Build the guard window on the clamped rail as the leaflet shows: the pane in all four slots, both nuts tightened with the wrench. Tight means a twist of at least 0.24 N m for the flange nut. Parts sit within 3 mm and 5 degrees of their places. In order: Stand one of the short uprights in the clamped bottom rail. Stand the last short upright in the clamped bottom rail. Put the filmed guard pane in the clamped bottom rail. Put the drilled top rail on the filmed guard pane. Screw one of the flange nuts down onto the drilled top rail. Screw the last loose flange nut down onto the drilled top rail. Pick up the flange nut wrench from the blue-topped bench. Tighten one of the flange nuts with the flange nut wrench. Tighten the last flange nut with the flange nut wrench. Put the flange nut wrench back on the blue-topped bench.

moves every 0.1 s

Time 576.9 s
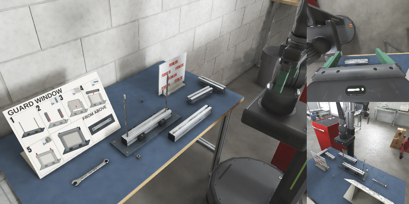C537 R605606419500600500433500426110e652529497

R500500501
B500503500
B500510500
B500520499
B500530499
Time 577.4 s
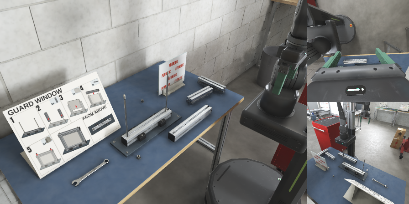C537 R601606416500600500433500426110e649529494

B500538499
B500546498
B500553498
B500560498
B500564498
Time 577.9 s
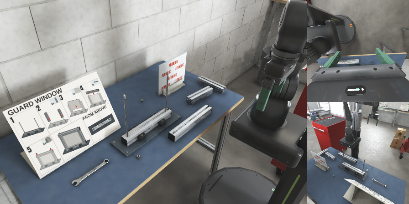C537 R582606395500600500433500426110e631529474

B499567498
B499568498
B500568497
B500567497
B500564498
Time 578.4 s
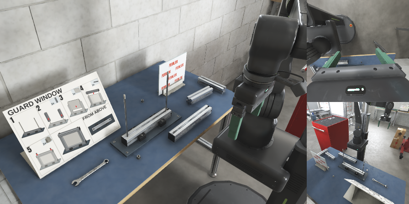C537 R556606368500600500432500427110e607529447

B500559498
B500554498
B500547499
B500539499
B500530499
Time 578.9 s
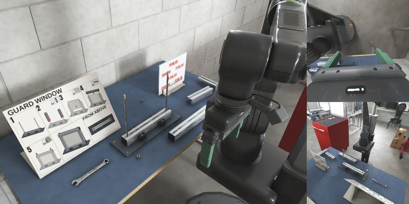C537 R539606350500600500431500427110e588529427

B500521499
B500511500
hold
hold
hold
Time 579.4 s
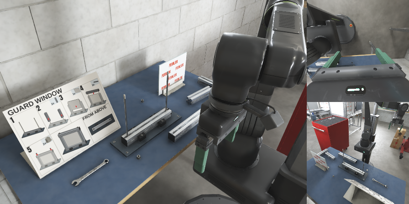C537 R535606347500600500431500427110e584529423

hold
R499502512499502499460
R499504525498505499500
R499506539497508499500
R499509548497510498500
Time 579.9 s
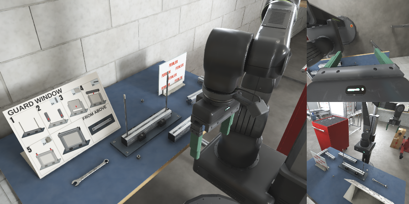C537 R535609358502600497425499434093e588530430

R498511556496512497500
R498512561496513497500
R499513563496514497500
R500514561496514498500
R502516557497513499500
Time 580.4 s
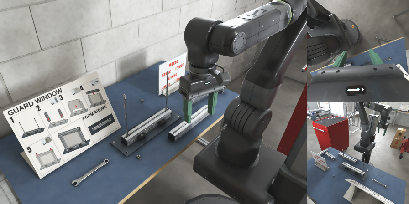C537 R534615388505599487412499452070e610535438

R504518553497512499500
R506519549497512500500
R508520546497511500500
R509520544497510500500
R507518537497509500500
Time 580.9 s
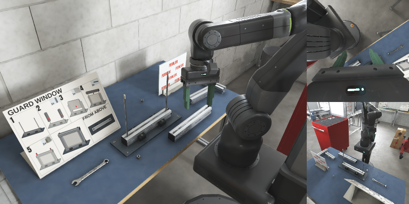C537 R537625414502598479404496472070e623537419

R504511521
hold
R499500502501500500500
hold
hold
hold
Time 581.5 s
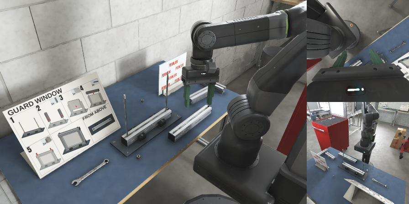C537 R538628419501597477403496477070e622537413

hold
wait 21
R489501498500499500500
R477502495500498500500
R464503493500497500500
R458504495500497500500
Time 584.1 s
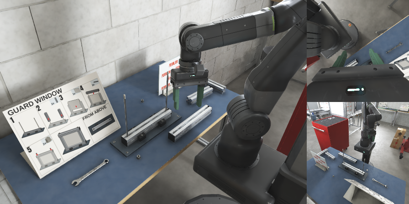C537 R527629417502597478404496473070e611533415

R463512508499500500500
R475519525497505501500
R497523540496509502500
R515525549495512502500
R523526552495513502500
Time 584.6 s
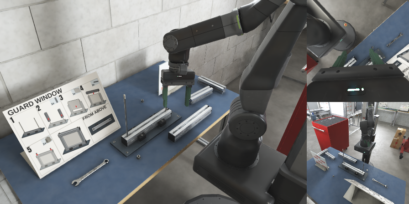C537 R523640434497596471401493487070e589529412

R524525553495513501500
R524525552496514501500
R524526552496514501500
R524526552496513501500
R524525552496513500500
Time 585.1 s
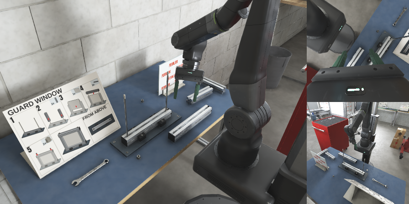C537 R534654463487592464401491513070e571530426

R523525552496513500500
R523525552495513501500
R524525552495513501500
R524525552496513501500
R524525552496513501500
